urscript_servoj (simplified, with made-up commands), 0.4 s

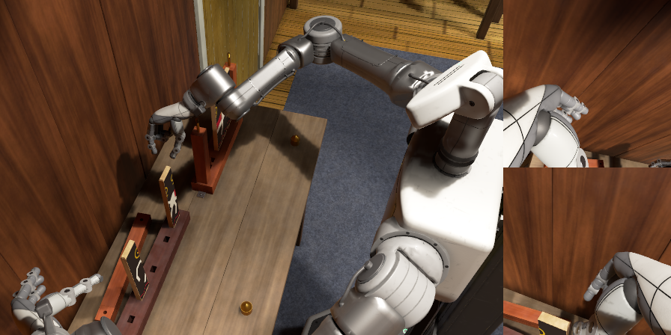R joints 70 47 -69 107 48 -54 85, 706 -20 300, -2 42 -91, 99 13 4, 19, tips 15 26 134, 16 76 135, 7 47 80, -11 43 71. L joints 31 52 27 104 86 -94 71, 619 436 487, 12 -91 -40, -92 -25 29, 104, tips 9 10 133, 25 -112 135, 7 -113 135, -11 -113 131. Torso joints 798. Base. Camera 155 692 1305, 25 -58 -78, -92 -39 0
right: servoj([1.2139, 0.8208, -1.2029, 1.8697, 0.8462, -0.9451, 1.4777])
right: rq_move(208)
right: set_thumb([0.015, 0.026, 0.134])
right: set_index([0.016, 0.076, 0.135])
right: set_middle([0.007, 0.047, 0.080])
right: set_ring([-0.011, 0.043, 0.071])
left: servoj([0.5394, 0.9086, 0.4692, 1.8135, 1.4945, -1.6368, 1.2349])
left: rq_move(0)
left: set_thumb([0.009, 0.010, 0.133])
left: set_index([0.025, -0.112, 0.135])
left: set_middle([0.007, -0.113, 0.135])
left: set_ring([-0.011, -0.113, 0.131])
set_torso([0.798])
set_base([0.000, 0.000, 0.0000])

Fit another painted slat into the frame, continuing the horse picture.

right: servoj([1.1758, 0.7375, -1.2406, 1.8762, 0.7243, -0.9684, 1.5619])
left: servoj([0.5397, 0.9083, 0.4683, 1.8139, 1.4936, -1.6363, 1.2352])
set_base([0.000, 0.000, 0.0005])
